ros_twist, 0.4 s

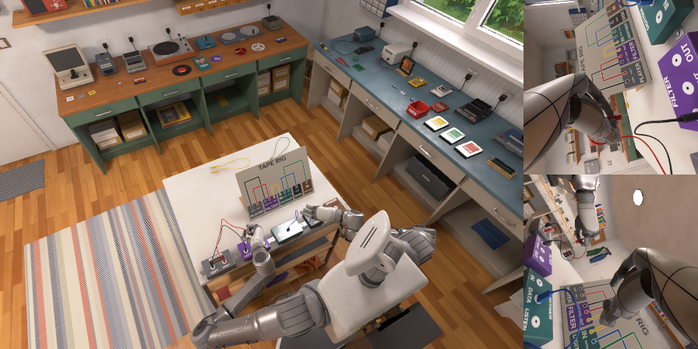R 483 -82 183, 73 33 -60, 18 76 63, 15, tips 16 29 123, 18 72 123, 7 47 80, -11 44 71. L 534 220 167, 75 45 -49, -56 82 -10, 0, tips 18 -40 122, 19 -61 123, 7 -48 68, -11 -47 60. Base. Camera -57 403 1408, 55 -26 -79, -45 -89 -2

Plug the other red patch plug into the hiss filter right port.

right_twist: {linear: {x: 0.000, y: 0.000, z: 0.000}, angular: {x: 0.00, y: 0.00, z: 0.00}}
right_gripper: {position: 0.015}
right_thumb: {thumb_x: 0.000, thumb_y: 0.000, thumb_z: 0.000}
right_index: {index_x: 0.000, index_y: 0.000, index_z: 0.000}
right_middle: {middle_x: 0.000, middle_y: 0.000, middle_z: 0.000}
right_ring: {ring_x: 0.000, ring_y: 0.000, ring_z: 0.000}
left_twist: {linear: {x: -0.069, y: -0.054, z: -0.146}, angular: {x: 0.11, y: -0.04, z: -0.12}}
left_gripper: {position: 0.000}
left_thumb: {thumb_x: 0.000, thumb_y: 0.000, thumb_z: 0.000}
left_index: {index_x: 0.000, index_y: 0.000, index_z: 0.000}
left_middle: {middle_x: 0.000, middle_y: 0.000, middle_z: 0.000}
left_ring: {ring_x: 0.000, ring_y: 0.000, ring_z: 0.000}
cmd_vel: {linear: {x: 0.000, y: 0.000}, angular: {z: 0.000}}
